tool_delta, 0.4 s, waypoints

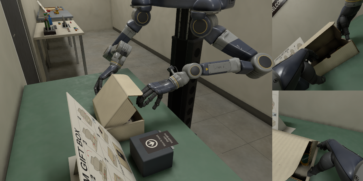R -138 461 829, 17 88 -45, -95 2 -31, 89, tips 18 -6 125, 23 99 126, 4 98 126, -13 102 122, -28 101 104. L 38 453 709, -44 88 -17, 83 47 31, 68, tips 15 -5 125, 21 -88 125, 4 -88 125, -12 -89 122, -27 -89 109. Base. Camera 1328, -1 48 88, 100 2 0

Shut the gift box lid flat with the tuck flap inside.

R497499509499498500485t498510502i499498501m500500500r500499500l500500500 L504483418480500499504t500502500i500498500m500498500r500498500l500497499 B500500500
